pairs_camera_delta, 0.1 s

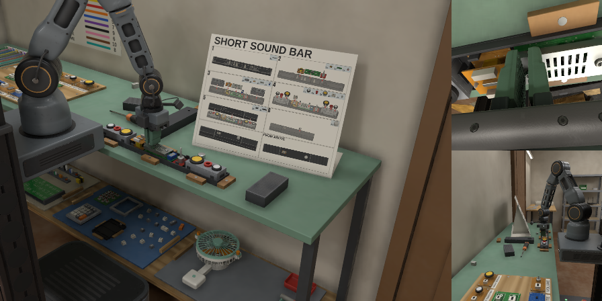R -228 -35 1458, -4 88 47, 79 31 -53, 8. Base. Camera 695, 4 -89 -46

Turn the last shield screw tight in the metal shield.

position x=+1 y=+0 z=-1 rotation rx=+0.0 ry=+0.9 rz=+0.5 grip=-2 | base forward=+0 left=+0 turn_left=+0.0
